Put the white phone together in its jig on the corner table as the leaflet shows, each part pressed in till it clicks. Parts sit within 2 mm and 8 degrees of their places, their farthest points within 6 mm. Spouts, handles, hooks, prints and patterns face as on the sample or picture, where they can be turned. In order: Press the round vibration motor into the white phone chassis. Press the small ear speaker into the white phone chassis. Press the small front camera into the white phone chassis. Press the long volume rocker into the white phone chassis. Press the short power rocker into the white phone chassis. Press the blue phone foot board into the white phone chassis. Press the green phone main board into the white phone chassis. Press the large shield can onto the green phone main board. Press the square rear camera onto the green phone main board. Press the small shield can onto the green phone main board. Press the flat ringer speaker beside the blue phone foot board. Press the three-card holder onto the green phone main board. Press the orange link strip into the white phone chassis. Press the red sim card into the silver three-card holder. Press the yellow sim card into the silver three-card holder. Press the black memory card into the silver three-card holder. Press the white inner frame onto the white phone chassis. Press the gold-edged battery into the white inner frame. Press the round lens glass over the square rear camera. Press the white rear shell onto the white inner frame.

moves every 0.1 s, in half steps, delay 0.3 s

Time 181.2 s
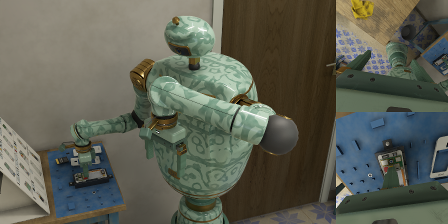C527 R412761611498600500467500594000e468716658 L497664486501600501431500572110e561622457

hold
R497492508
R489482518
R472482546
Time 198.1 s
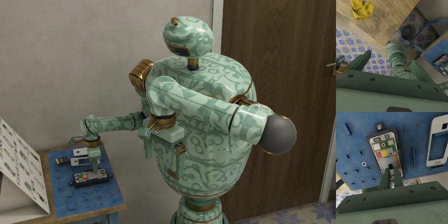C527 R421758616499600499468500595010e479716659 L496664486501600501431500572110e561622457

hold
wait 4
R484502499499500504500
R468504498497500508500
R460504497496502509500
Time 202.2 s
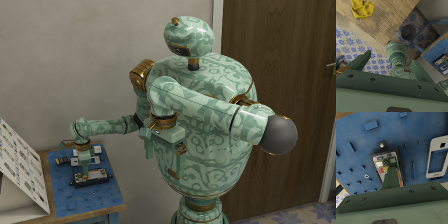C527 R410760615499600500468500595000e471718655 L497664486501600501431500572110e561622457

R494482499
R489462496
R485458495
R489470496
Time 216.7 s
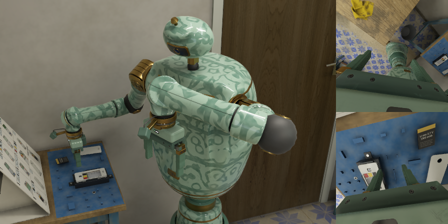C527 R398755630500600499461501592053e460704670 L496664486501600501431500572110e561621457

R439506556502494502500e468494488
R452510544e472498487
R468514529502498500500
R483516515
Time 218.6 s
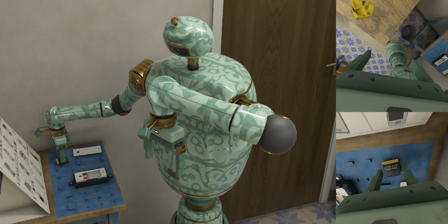C527 R376763649499600500455500589053e448704665 L496664486501600501431500572110e561622457

hold
R500500500500500500488
hold
hold
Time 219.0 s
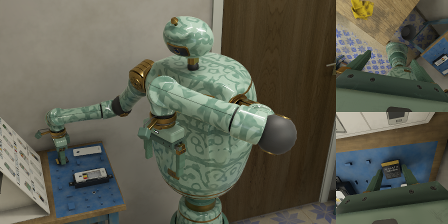C527 R376765649499600500455500589053e448705664 L496664486501600501431500572110e561622457

hold
R502494500
R505474497
R512452492
R535444474500504500500e524492523
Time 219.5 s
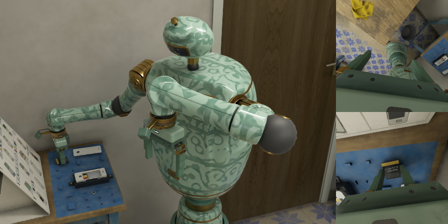C527 R376765649499600500455500589043e448705664 L496664486501600501431500572110e561622457

R561450454500506500500
R578470439500506500500
R585486434500506500500
R588498430498508498500e543508508
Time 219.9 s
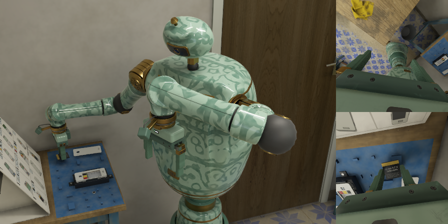C527 R380757646499600500455499589043e451703668 L496664486501600501431500572110e561622457

R588500430498508498500e540512503
R587502432498508498500e535510500
R587502434498506498500e531510499
R576506440498506498500e525512494
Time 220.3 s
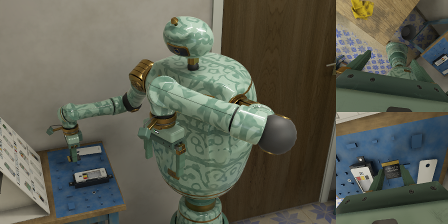C527 R397754632498600500460499591043e460703671 L496664486501600501431500572110e561621457

R562512450
R542514467500502500500
R524516482500502500500
R512510492
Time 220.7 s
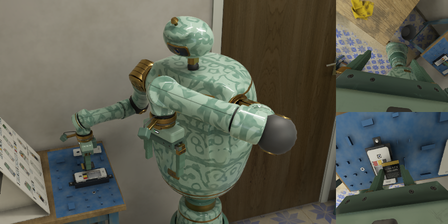C527 R414754619499600500464500593043e466706671 L497664486501600501431500572110e561622457

R503504496
hold
hold
hold
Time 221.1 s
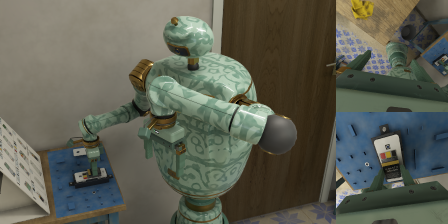C527 R420757614499600500466500594043e469708669 L496664486501600501431500572110e561621457

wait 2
R502506502
R500512502
R500514500
R500512500
R502508500
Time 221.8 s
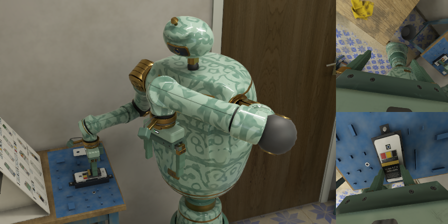C527 R420758614499600500465500594043e469708669 L496664486501600501431500572110e561621457

R502502500500500500505
hold
hold
R500492500
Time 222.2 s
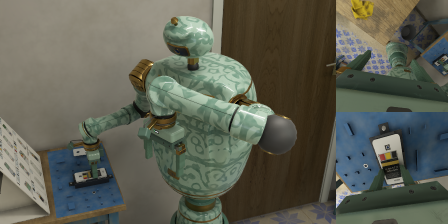C527 R420760614499600500466500594043e470709668 L496664486501600501431500572110e561621457

R500486500
R500490502
hold
hold
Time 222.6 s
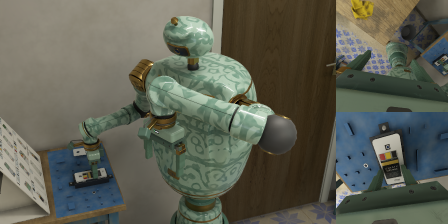C527 R420760614499600500465500594048e470709668 L496664486501600501431500572110e561622457

R500500500500500500469
hold
hold
hold
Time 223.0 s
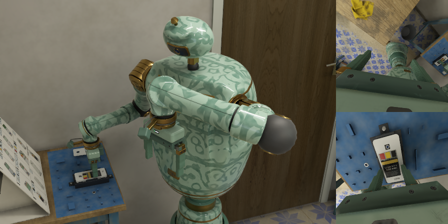C527 R420759614499600500465500594048e469708669 L496664486501600501431500572110e561621457

R502502500
R502510500e512508492
R502520500e514512488
R500526500e512512488
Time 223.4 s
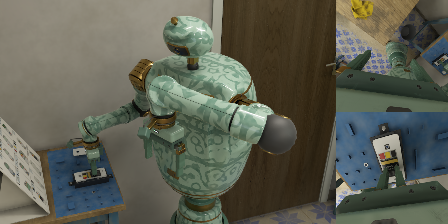C527 R420759614499600500465500594017e469708669 L496664486501600501431500572110e561621457

R500530500e512512490
R500532500
R500530500
R500518500
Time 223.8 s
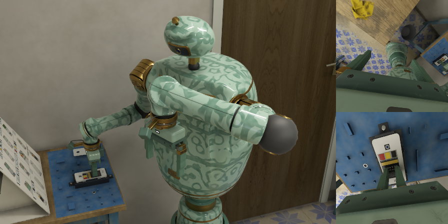C527 R420760614499600500465500594017e471709667 L497664486501600501431500572110e561621457

R500506500
R500504500
R500502500
hold
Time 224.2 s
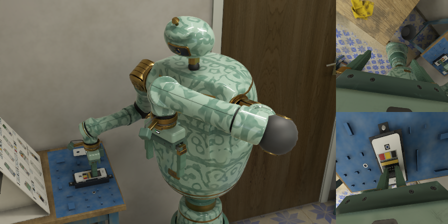C527 R420760614499600500465500594017e471710667 L497664486501600501431500572110e561622457

hold
R501488492
R502476478500500500506
R506478446
R508490418e455524457
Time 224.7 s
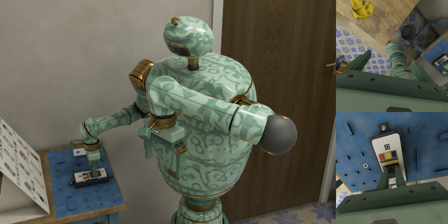C527 R420760614499600500465500594017e471709668 L497664486501600501431500572110e561622457

R509504414e463532445
R509512428e477530447
R506518456
R504520478
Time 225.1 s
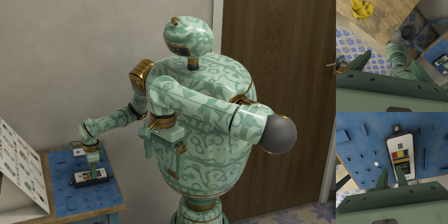C527 R421757604499600500465500594023e464711664 L497664486501600501431500572110e561621457

R501514492
hold
hold
hold
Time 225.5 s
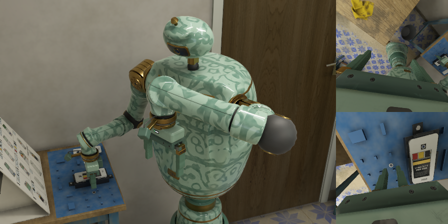C527 R422760594499600500466499594023e461716655 L496664486501600501431500572110e561621457

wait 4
R500516500
R500532500
R500534502
R500526502
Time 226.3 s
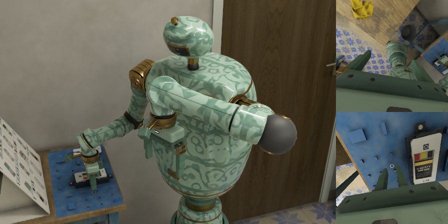C527 R422761594499600500466500594023e461716655 L496664486501600501431500572110e561621457

R502516500
R502510500
R500504500
hold
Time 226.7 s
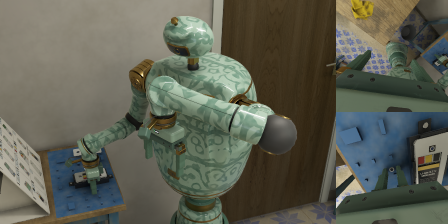C527 R422767594499600500466500594023e463717654 L496664486501600501431500572110e561621457

R500502500500500500487
hold
hold
hold
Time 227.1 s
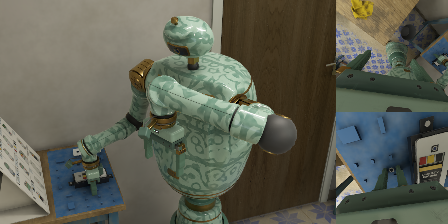C527 R422768594499600500466500594023e464717654 L497664486501600501431500572110e561621457

R500498500
R498482502
R495460505e491496506
R480442521e479486517
R463440538
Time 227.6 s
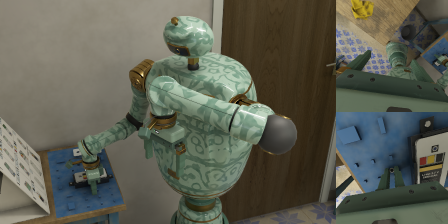C527 R422768594499600500466500594013e464717654 L497664486501600501431500572110e561622457

R448456554
R443476559e481474529
R448492554e495486517
R458502543
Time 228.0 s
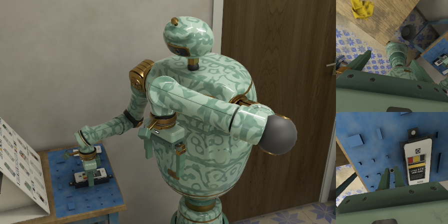C527 R418758598499600500466500594013e459714658 L497664486501600501431500572110e561622457

R473510528
R485514516
R495510507
hold
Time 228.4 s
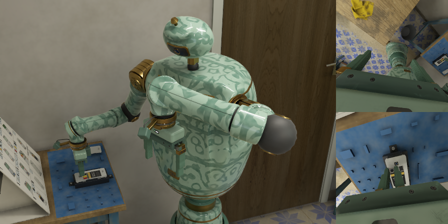C527 R408755608500600499466500594013e457710662 L496664486501600501431500572110e561622457

hold
hold
hold
hold
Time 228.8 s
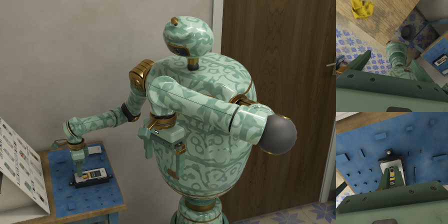C527 R406757611499600500466500594013e457711662 L496664486501600501431500572110e561622457

hold
R502506498497500506500
R502512498494500511500
R500512500494500509500
R500508500e519510493
R500506502500500502500
R500502500500500502505
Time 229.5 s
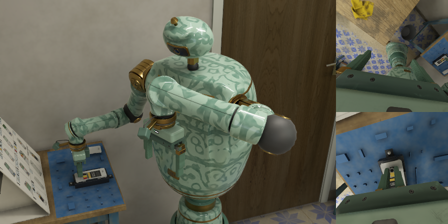C527 R406759610496600498466501594013e461712662 L496664486501600501431500572110e561622457

hold
hold
R500492500
R500486500500500498500
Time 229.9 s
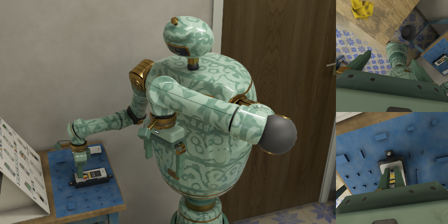C527 R406760610493600496466501594018e464713661 L496664486501600501431500572110e561621457

R500490500503500492500
R500496500506500489500
R500500500506500491500
R500500502
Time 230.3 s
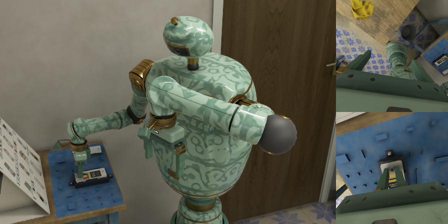C527 R406759610494600496465501594018e463713661 L496664486501600501431500572110e561622457

hold
R500498500500500500482
hold
hold
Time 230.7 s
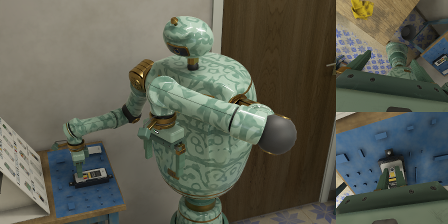C527 R406758610499600500466500594018e458712661 L496664486501600501431500572110e561622457

hold
R500500500
R500508500
R502518500
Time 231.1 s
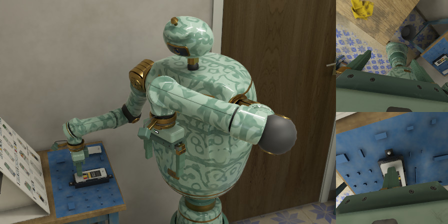C527 R406758610499600500466500594000e458712661 L496664486501600501431500572110e561621457

R502526500
R502530500
R502532500e515514486
R502530500
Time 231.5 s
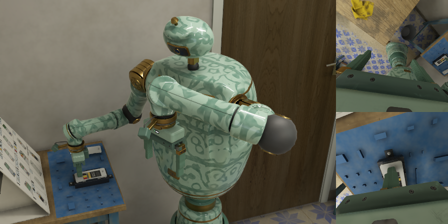C527 R405760610499600500465500594000e459712661 L497664486501600501431500572110e561621457

R502518500
R502506500
R502502500
hold
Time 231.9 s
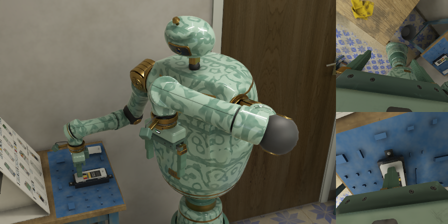C527 R405760610498600500465499594000e459713660 L497664486501600501431500572110e561621457

hold
hold
R500488510
R500476524500500500540
